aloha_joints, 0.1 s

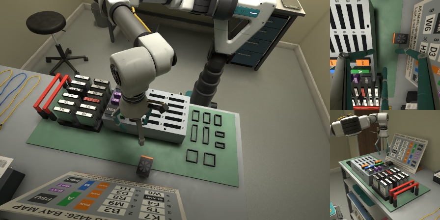R joints 115 54 -107 98 102 -89 72, 609 -338 985, 0 0 -100, 86 -51 0, 71, tips 0 -42 199, 37 21 199, -36 21 199. Torso joints 312. Base. Camera 870 -250 1538, -56 -1 -83, -16 98 10
[2.011, 0.946, -1.876, 1.711, 1.782, -1.546, 1.263, 0.41, 0.000, -0.042, 0.199, 0.037, 0.021, 0.199, -0.036, 0.021, 0.199, 0.312, 0.000, 0.000, 0.000]

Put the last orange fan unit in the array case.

[1.933, 0.845, -1.837, 1.633, 1.760, -1.510, 0.857, 0.41, 0.000, -0.042, 0.199, 0.036, 0.021, 0.200, -0.037, 0.021, 0.199, 0.312, 0.000, 0.000, 0.000]
